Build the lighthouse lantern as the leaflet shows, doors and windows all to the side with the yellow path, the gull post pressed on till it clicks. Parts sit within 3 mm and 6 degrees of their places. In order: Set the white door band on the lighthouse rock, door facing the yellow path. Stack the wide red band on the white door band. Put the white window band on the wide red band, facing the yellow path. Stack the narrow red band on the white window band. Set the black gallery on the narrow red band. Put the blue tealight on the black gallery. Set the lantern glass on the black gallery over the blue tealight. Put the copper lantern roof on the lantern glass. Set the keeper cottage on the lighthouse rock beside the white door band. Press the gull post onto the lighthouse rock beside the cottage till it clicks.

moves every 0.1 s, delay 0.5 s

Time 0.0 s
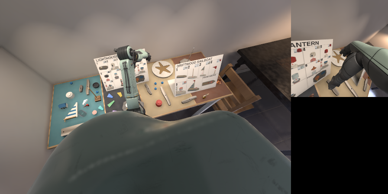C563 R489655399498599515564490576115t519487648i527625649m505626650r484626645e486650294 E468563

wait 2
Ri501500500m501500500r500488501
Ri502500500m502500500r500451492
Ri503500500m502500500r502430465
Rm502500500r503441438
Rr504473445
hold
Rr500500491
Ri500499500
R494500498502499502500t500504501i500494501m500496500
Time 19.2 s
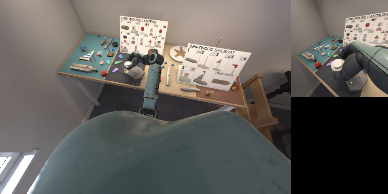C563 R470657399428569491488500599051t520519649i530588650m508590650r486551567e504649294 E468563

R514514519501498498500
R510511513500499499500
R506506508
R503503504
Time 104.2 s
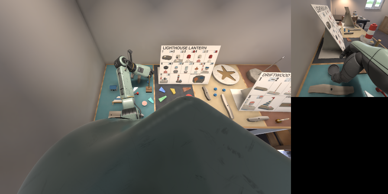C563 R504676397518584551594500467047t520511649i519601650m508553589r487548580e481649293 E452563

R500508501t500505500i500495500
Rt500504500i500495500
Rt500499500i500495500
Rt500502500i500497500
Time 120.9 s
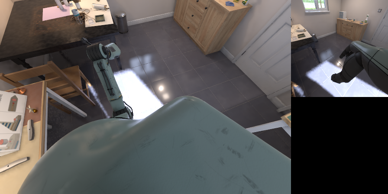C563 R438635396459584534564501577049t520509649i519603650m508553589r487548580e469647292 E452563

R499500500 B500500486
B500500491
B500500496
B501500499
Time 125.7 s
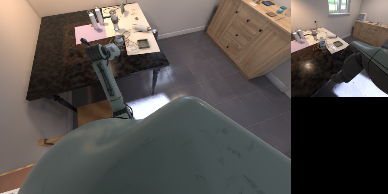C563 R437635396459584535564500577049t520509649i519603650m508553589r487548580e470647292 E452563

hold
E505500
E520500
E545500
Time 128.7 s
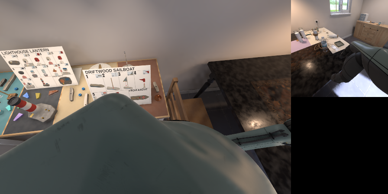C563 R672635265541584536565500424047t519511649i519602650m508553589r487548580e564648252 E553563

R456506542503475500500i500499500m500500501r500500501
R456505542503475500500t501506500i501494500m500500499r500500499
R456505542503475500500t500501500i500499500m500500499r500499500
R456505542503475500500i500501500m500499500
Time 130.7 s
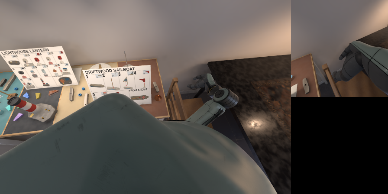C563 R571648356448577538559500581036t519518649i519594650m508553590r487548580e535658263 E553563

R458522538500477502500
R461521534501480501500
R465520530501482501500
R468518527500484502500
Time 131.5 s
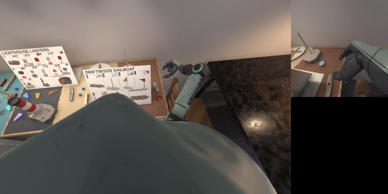C563 R534664386433574496495500600036t519518649i519594650m508553590r487548580e537649286 E553563

R485509512501493500500
R491505507500496500500
R496502504500498500500
hold
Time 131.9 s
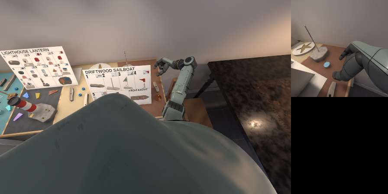C563 R522672396434572480471500596036t519518649i519594650m508553590r487548580e538639301 E553563

R500500501
hold
hold
hold
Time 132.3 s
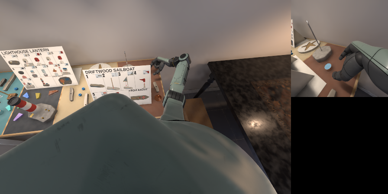C563 R515676401436572472460500592036t519518649i519594650m508553590r487548580e537631310 E553563

R491505501t500502500i500499500
R481510501t500506500i500495500m500500498r500500498
R472517498t500502500i500499500m499500500r500500499
R469522494i500499500m500500501
R473523491t500504500i500496500m500499500
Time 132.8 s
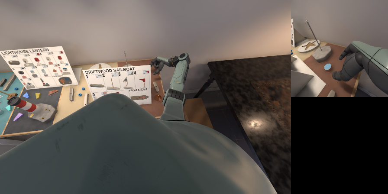C563 R514676402436572472460500591036t519518649i519594650m508553590r487548580e537630311 E553563

R479519491500500500500t500501500i500499500m501500500r500500501
R485515493t500504500i500496500
R489511495t500504500i500495500m500501501
R494505498
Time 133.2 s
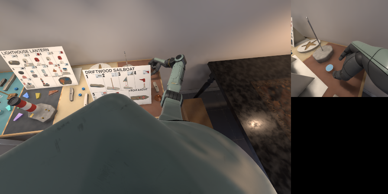C563 R507680402436572472459500591031t519522649i520591650m508553589r487548579e533632310 E553563

Rt500504500i500495500
Rt500504500i500495500
Rt500504500i501495500
Rt500501500i500499500
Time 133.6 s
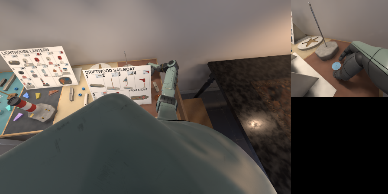C563 R497689398437572471459500591028t520524649i520589650m508552589r487548580e528638306 E553563

Rt500504499i500496499m500500499r500500499
Rt501508498i501492498m500499496r500500497
Rt500510498i501490498r500500496
R501498500m500500496r500500496
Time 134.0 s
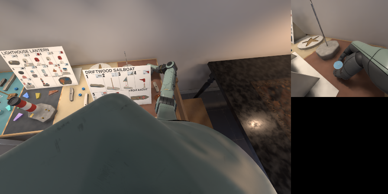C563 R496691397436572472459500591021t520528649i520583650m508553590r487548580e527638305 E553563

R503489500t500510498i501490498m500500496r500500496
R508480500499499501500t501510498m500500496r500500497
R522474501498498504500m500500496r500500497
R536470503497498506500m500500496r500501497
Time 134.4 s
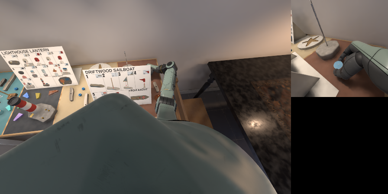C563 R496691397436572472459500591018t520530649i520582650m508552587r487548578e527638305 E553563

R545469501497498506500
R546468498498498505500m500500496r500501497
R535467494499500502500
R524466491500502499500
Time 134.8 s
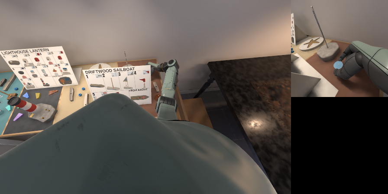C563 R499685397436571470459500591018t519530649i520581650m508552582r487548573e528638305 E553563

R519465489501503498500t502510498m500502499r500502499
R519460488501504497500
R520457487501504496500
R520457487501504496500
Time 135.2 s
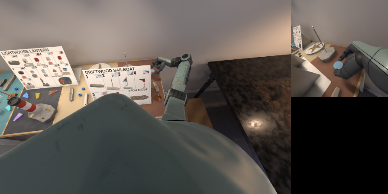C563 R517671397431564467457500590018t519530649i520582650m508552578r487549570e539629311 E553563

R518459488501504497500
R513469491501503498500
R508480494500502499500
R504490497
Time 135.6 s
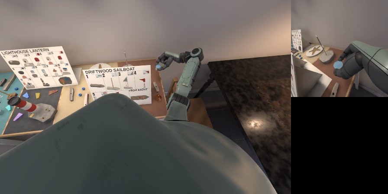C563 R526654392432568472462500593019t520530649i520582650m508554576r487551568e543633306 E553563

R502497500500500500500
hold
hold
hold
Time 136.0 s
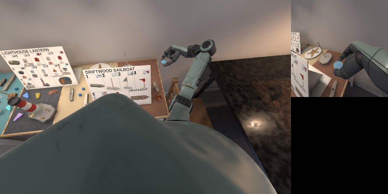C563 R533639388434572478468500595019t520530649i520582650m508554576r487551568e546633304 E553563

B497500497
B489500492
B480500484
B471501477
R498498497 B463501471
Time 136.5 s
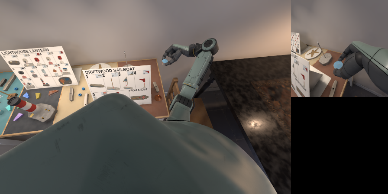C563 R534637388434572478468500595019t520530649i520582650m508554576r487551568e547633304 E553563

B457501467
B451502463
R500500500 B446502458
B443502457
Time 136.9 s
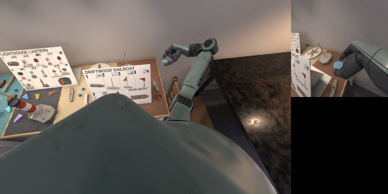C563 R534637387434572477468500595019t520530649i520582650m508554576r487551568e546633301 E553563

B441502455
B440503453
B440503453
B442502457
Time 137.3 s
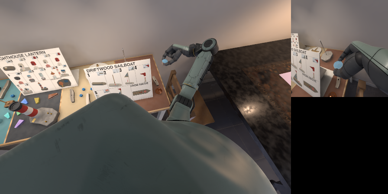C563 R534637387434572478468500595019t520530649i520582650m508554576r487551568e546633303 E553563

B446502461
B451502462
B457502466
B463501473
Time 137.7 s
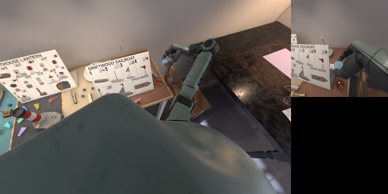C563 R534637388434572478468500595019t520530649i520582650m508554576r487551568e547633304 E553563

B471501479
B480501485
R500501502 B489501491
R501501502 B495501498
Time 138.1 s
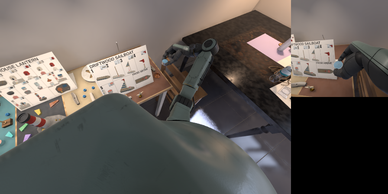C563 R535637388434572478468500595019t520530649i520582650m508554576r487551568e547633304 E553563

B494500504
B488500510
B480500517
B472500524
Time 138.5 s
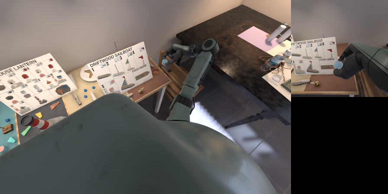C563 R535637388434572478468500595019t520530649i520582650m508554576r487551568e547633304 E553563

R497498498 B465499531
B459499536
R498500500 B454499539
B450498543
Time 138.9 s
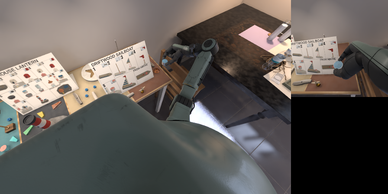C563 R534637387434572478468500595019t520530649i520582650m508554576r487551568e546633303 E553563

B446498548
B442497549
B440497551
R499499499 B439497551
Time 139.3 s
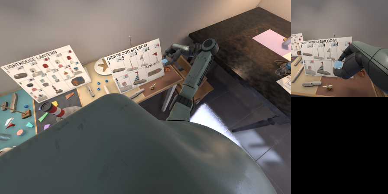C563 R534637387434572478468500595019t520530649i520582650m508554576r487551568e546633303 E553563

B438497551
B438497551
B440497550
B442497547
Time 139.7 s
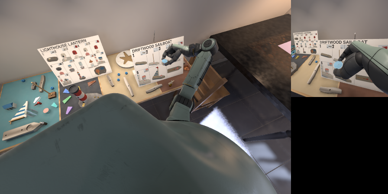C563 R534637388434572478468500595019t520530649i520582650m508554576r487551568e547633303 E553563

B445497544
B450497540
B455498536
B460498531
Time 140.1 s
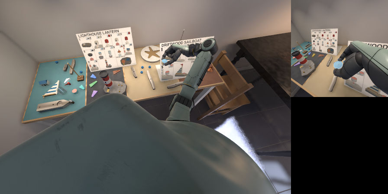C563 R534637388434572478468500595019t520530649i520582650m508554576r487551568e547633304 E553563

B466498527
R502500500 B473499521
B480499514
Rt500510498i502490498r499500499 B487499509
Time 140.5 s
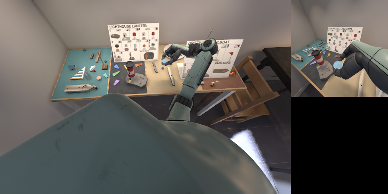C563 R534637388434572478468500595019t520530649i520582650m508554576r487551568e547633304 E553563

R503501501
R502501501
hold
hold
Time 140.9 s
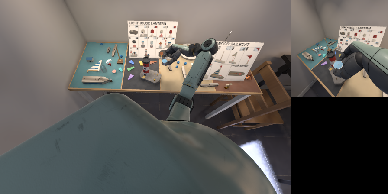C563 R534637388435572478468500595019t520530649i520582650m508554576r487551568e547633304 E553563

hold
hold
hold
hold
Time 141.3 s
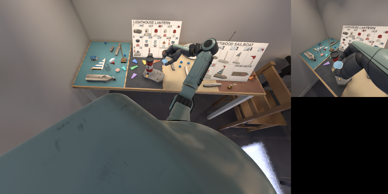C563 R534637388434572478468500595019t519530648i521582650m508554576r486551567e547633304 E553563

R499500505500504500500
R497501511500510500500
R495501518500515500500
R494502523500519500500
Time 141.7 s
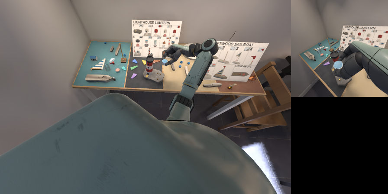C563 R534637388434572478468500595019t519530648i521582650m508554576r486551567e547633304 E553563

R494502523500519500500
R494501520500517500500
R495500515501512500500t502510498
R496501509501508500500
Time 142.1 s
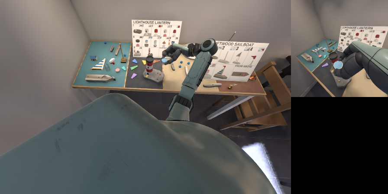C563 R533637390433572482475500597019t519530648i521582650m508554576r486551567e546634303 E553563

R498501504
R499500502500502500500
hold
R500500501
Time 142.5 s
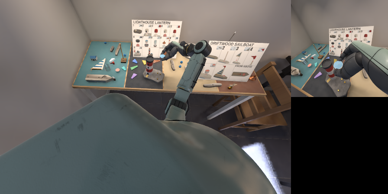C563 R531638401431572501502501600019t519530648i521582650m508554576r486551567e541638301 E553563

hold
hold
hold
R490499500
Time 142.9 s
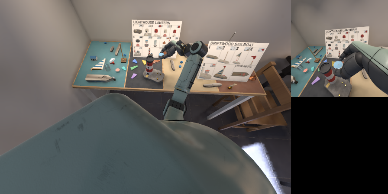C563 R530638404431572506509500600019t520530649i521582650m508554576r486551567e539639300 E553563

R478499502500501500500
R467500503
R462501503
R467503503
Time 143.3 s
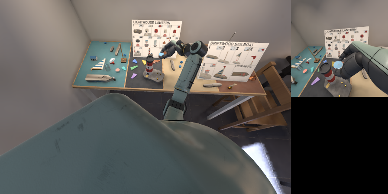C563 R530638404431572506510500600019t520530649i521582650m508554576r486551567e539639300 E553563

R476505502
R488508501
R496508500
R499508500
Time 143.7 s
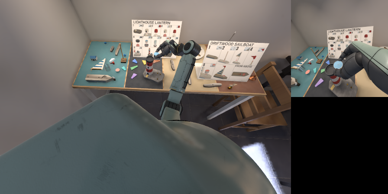C563 R519638405431572507511501599019t520530649i521582650m508554576r486551567e534641300 E553563

R500508500
R500508500
R501507500
R500504499
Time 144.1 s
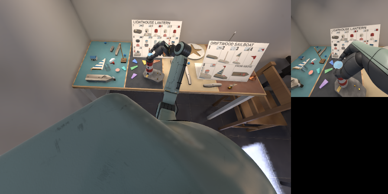C563 R510641406431572507511500599019t520530649i521582650m508554576r486551567e529643299 E553563

R500501499
hold
hold
Rt501505499i500495499
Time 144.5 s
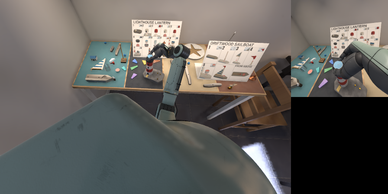C563 R510644406431572507510500599019t520530649i521582650m508554576r486551567e528644297 E553563

Rt499500500i500499500
R500500500t500499500i500501500
hold
Rt500499500i500501500
Rt500499500i500501500
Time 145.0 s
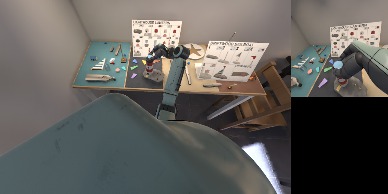C563 R510645406431572507511500599019t520530649i521582650m508554576r486551567e528644297 E553563

Rt500495500i500505500m500500501r500500501
Ri499506500m500499506r500498506
Rt499497500m500498509r501497508
Ri499501500m500498509r501497508
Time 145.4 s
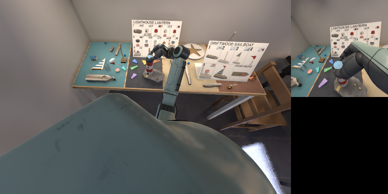C563 R510645406431572507511500599022t520528649i520583650m508554576r486551567e528644297 E553563

Rm500500507r501499506
Rr500500504
hold
Rm499500501r500500502
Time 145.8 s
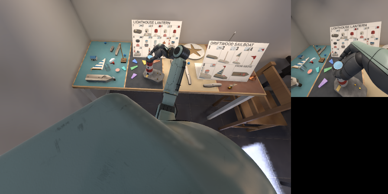C563 R510645406431572507511500599028t520524649i520588650m508553580r486550571e528644297 E553563

Rr500500501
R504496499t500497500i500502500m500500501
R511490499
R520483498i500502500
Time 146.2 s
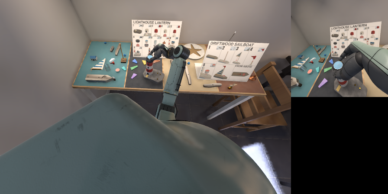C563 R510645406431572507511500599028t519524649i519589650m508553588r487548579e528644297 E553563

R528476498t500498500i500502500
R528475498t500498500i500502500
R520480498500500500500t500495500i500505500
R505486498500502500500t500493500i500507500
R488492498500504499500
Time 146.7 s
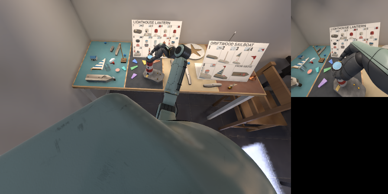C563 R512643406431572507511500599031t519522649i519590650m508553589r487548580e529644298 E553563

R469498499500506498500
R455503499500508497500
R446507499499509497500
R442510499499510497500
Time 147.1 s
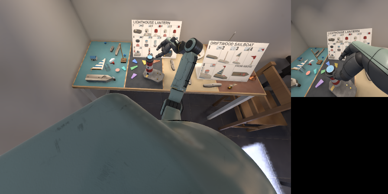C563 R523633405431572507511500599035t519519649i519593650m508553589r487548580e535639301 E553563

R442512499500511498500
R442515498500511499500
R444519497500512500500
R445523497500513500500
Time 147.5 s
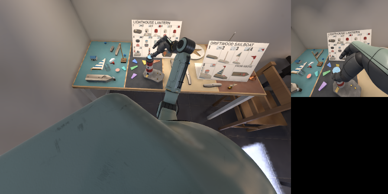C563 R511632404434574514520500598043t519514649i519599650m508553589r487548580e528643299 E553563

R446526497501512501500
R447529498501512501500
R449530498501513501500
R449531497501513502500
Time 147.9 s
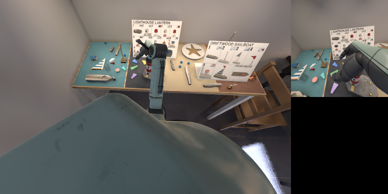C563 R486638404439576523536500593043t519513649i519599650m508553589r487548580e512649293 E553563

R449531497502512502500
R449531498502512501500
R453528498501511501500
R459524498501510501500
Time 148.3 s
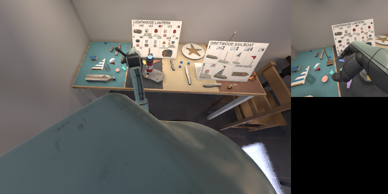C563 R462649404444575535553500585043t519513649i519599650m508553589r487548580e500653284 E553563

R469518499501508501500
R479512499501505501500
R488507500500503501500
R495504500
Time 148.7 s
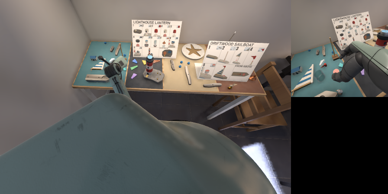C563 R437664403451573548570500572043t519513649i519599650m508553589r487548580e486652281 E553563

R498501500
R499500500500500500500
hold
hold
